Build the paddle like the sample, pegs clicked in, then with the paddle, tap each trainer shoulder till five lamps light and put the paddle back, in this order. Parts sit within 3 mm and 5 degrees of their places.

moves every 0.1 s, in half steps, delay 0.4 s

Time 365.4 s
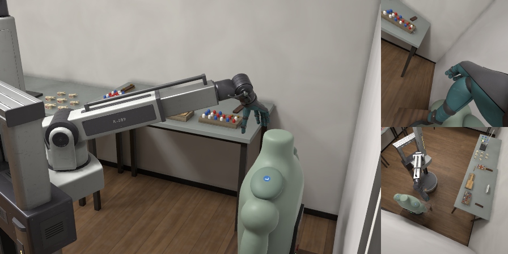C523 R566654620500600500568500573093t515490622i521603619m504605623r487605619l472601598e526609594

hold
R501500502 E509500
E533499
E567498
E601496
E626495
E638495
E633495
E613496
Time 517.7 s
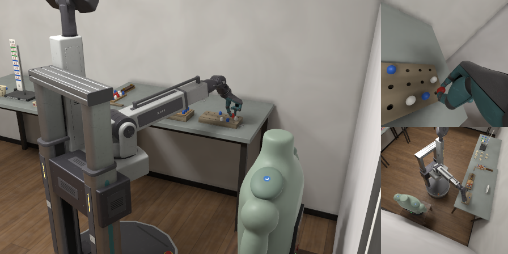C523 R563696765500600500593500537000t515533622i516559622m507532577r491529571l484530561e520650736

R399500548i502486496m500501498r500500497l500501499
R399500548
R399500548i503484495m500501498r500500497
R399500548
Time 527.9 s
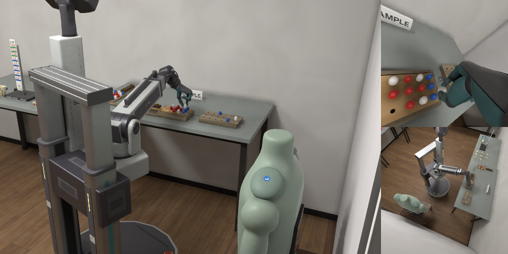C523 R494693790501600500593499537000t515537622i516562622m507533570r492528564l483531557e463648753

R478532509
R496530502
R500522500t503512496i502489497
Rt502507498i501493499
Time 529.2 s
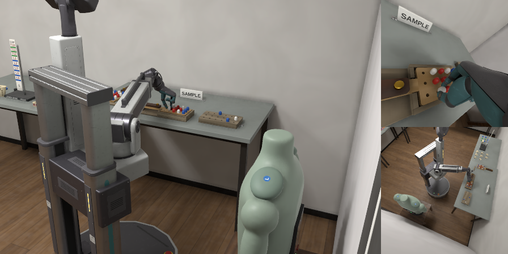C523 R473700797500600500593500537000t515536623i516562622m507533572r492529565l483531557e445654759

hold
R501498502
R501500502
R503502501
R503506501
R503506501
R502506499
R502506499
hold
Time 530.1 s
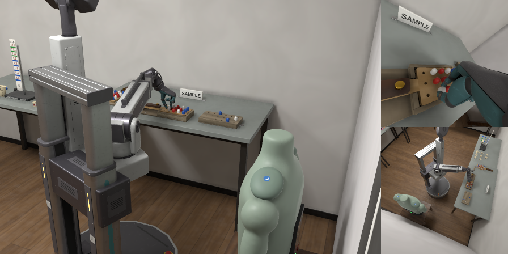C523 R473700797500600500593500537000t515536623i516562622m507533572r492529565l483531557e444654759

hold
Rt502511496i501492498
Rt502513495i502490497m500500499
Rt502516494i502486496l501500501
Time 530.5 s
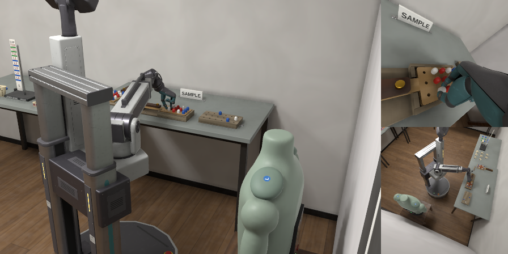C523 R473701797500600500593500537000t515536623i516562622m507533572r492529565l483531557e444655759

R502506499t502512495i502488497l501500500
R502508499t501511496m500500499
R502510499t502512496i502487497
R503512501t502515495i502484496m500500499
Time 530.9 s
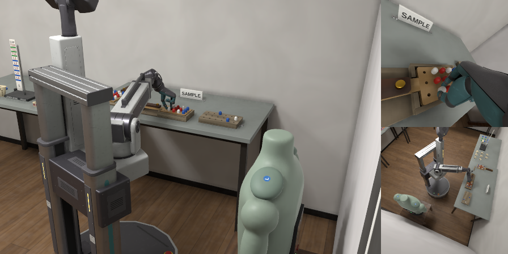C523 R473701798500600500593500537000t516536622i516562622m507533572r492529565l483531557e444655759

Rt502517493i502481494
Rt503520492i503480494r500500498
Rt503521491
Rt503522490i504478493
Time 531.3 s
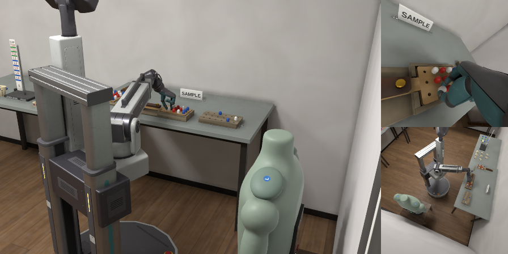C523 R473702797500600500593500537000t516537622i516563622m507533571r492529565l483531557e444655759

Rt502521491i502482494
Rt502519492i501484495
Rt501513495i500489497
Rt502504499i502495499r500500499
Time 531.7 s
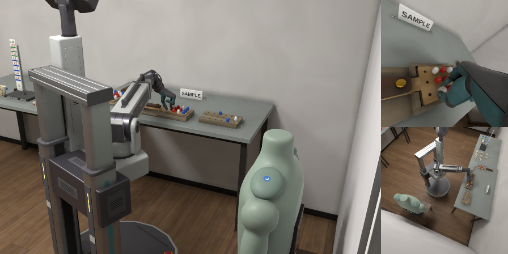C523 R473702798500600500593500537000t516537622i516561622m507533570r492529564l483531557e444656759

Rt501499500i502499500r500500501l500500501
Rt501499500i501499500r499500500l499500500
Rt500499500i501500500r500500499l500500499
Rt500499500i501500500r500500499l501500500
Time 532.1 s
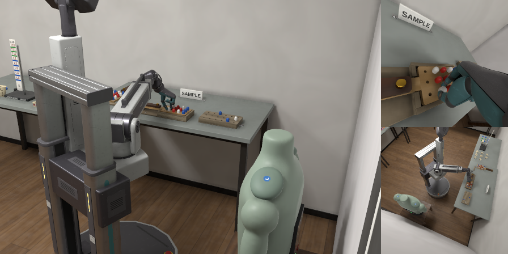C523 R473702798500600500593500537000t515537622i516562622m507533570r492529564l483531557e444656760

Rt500497500i501502500l501500500
Rt500492500i499506501m500500505r500500503l500499504
Rt500492500i498507501m499502509l500500505
Rt499495500i497504500m499502509r499501509l500501509
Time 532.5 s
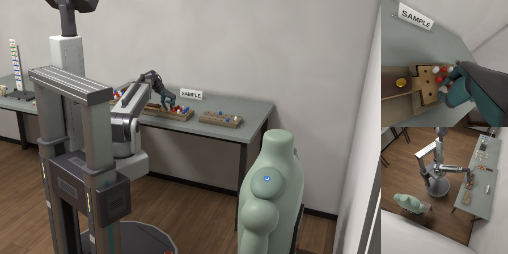C523 R473703798500600500593500537000t516535622i518563623m507533570r492529565l482531556e444656759

Ri498500500m499503509l500501506
Rm500501503r499501504l500500506
R502496499m500501503r500501503l500500505
R504476500m500501503r500501503
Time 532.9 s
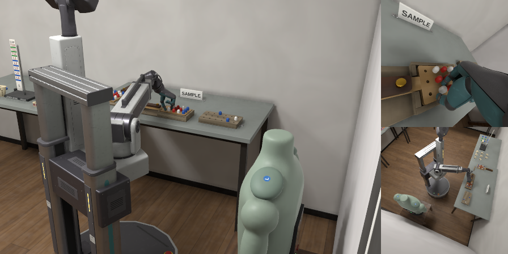C523 R473703798500600500593500537008t516528622i517568623m507533575r492529567l483530559e444656759

R514458498m500501505r500501503
R550460496l500501502
R589476496
R611492495l500501502
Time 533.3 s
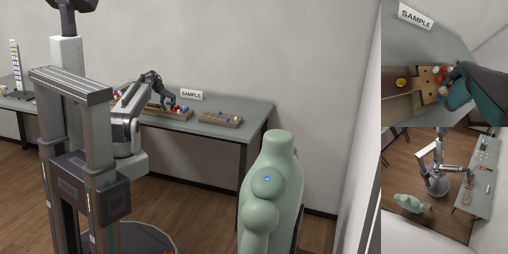C523 R473703798500600500593500537011t515526622i515569623m506535582r491530575l482531567e444656759

R614498494
R616500493
R616500493
R616502493
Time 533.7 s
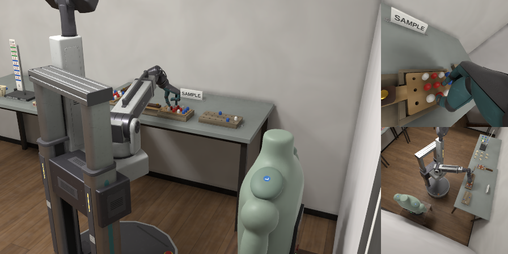C523 R482696797500600500593500537011t515526622i515569623m506536587r491531578l482532569e452650759

R616502493
R616500493
R616500493
R614500494
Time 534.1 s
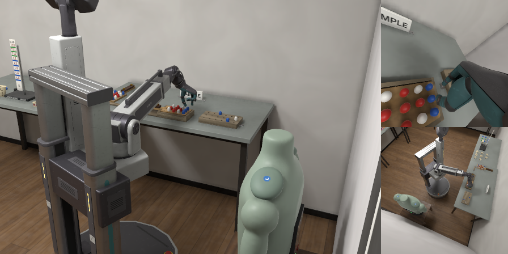C523 R505695796499600500593501537011t515526622i515569623m506536587r491531578l482532570e472650760

R610502494
R586516495
R559530495
R530540499
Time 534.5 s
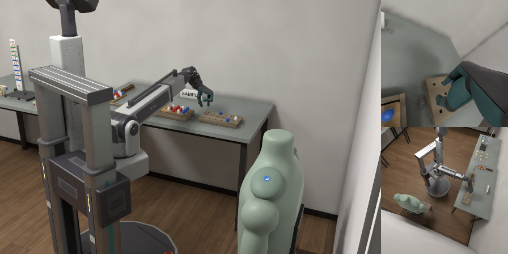C523 R529696795499600500593501538011t515526622i515569623m506536587r491531578l482532570e492649760

R513542499
R502534499
R500522500
R500510500
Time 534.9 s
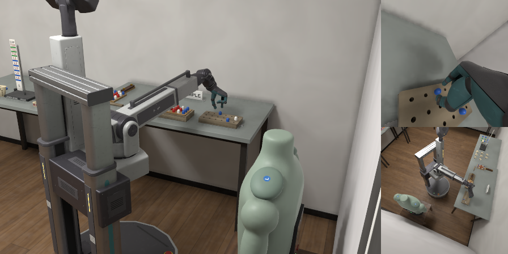C523 R547699794499600500593501538011t515526622i515569623m506536587r491531578l482532570e508652760

hold
hold
hold
Rt500505500i500495500
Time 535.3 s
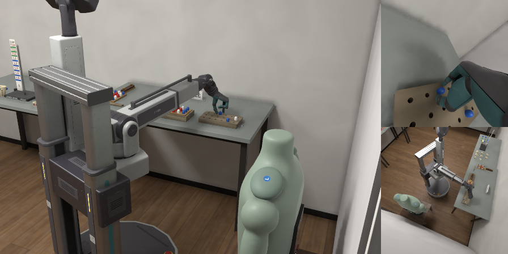C523 R548705794500600500593500537011t515526622i515569623m506536587r491531578l482532570e509658760

R501500497t500506499i500494499
Rt500506499i500494499
Rt500505500
hold
Rt500499500i500499500
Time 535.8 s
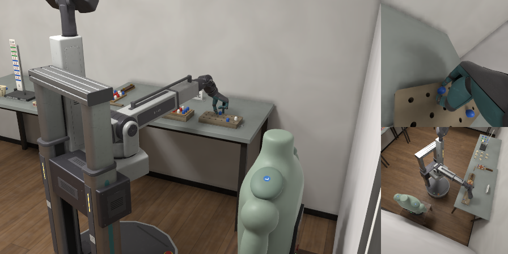C523 R548706794500600500593500537007t515529622i515566623m506536587r491531578l482532570e509658760

Rt500504498m500500499r500500499l501500500
Rt501511496i501493499m500498496r500499496l501500497
Rt502515494i502488497l502499496
R502498499t502513495m500498496r500499496l502499496
R502486499t502516495i503484495m500498496r500499496l501499496
